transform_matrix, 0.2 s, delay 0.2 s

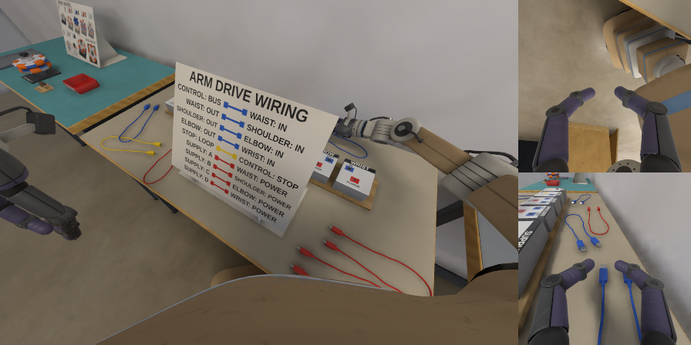R 632 -327 875, 73 58 -35, 62 -78 0, 29, tips 0 -23 146, 0 23 146. L 213 262 1084, -22 3 -98, -30 -95 4, 28, tips 0 23 146, 0 -22 147. Base. Head -8 54. Camera 96 -11 1327, 58 -8 -81, -14 -99 0
right matrix: 0.274 0.623 0.733 0.632 0.218 -0.783 0.583 -0.327 0.937 0.000 -0.350 0.875; gripper: 0.029; thumb: 0.000 -0.023 0.146; index: 0.000 0.023 0.146
left matrix: 0.929 -0.299 -0.220 0.213 -0.300 -0.953 0.031 0.262 -0.219 0.037 -0.975 1.084; gripper: 0.028; thumb: 0.000 0.023 0.146; index: 0.000 -0.022 0.147
base: 0.000 0.000 0.000
head: -0.141 0.943

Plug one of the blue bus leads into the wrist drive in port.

right matrix: 0.263 0.629 0.731 0.637 0.212 -0.777 0.593 -0.323 0.941 -0.001 -0.338 0.846
left matrix: 0.929 -0.299 -0.219 0.213 -0.300 -0.953 0.031 0.262 -0.218 0.037 -0.975 1.084; gripper: 0.029; thumb: 0.000 0.024 0.146
head: -0.140 0.941
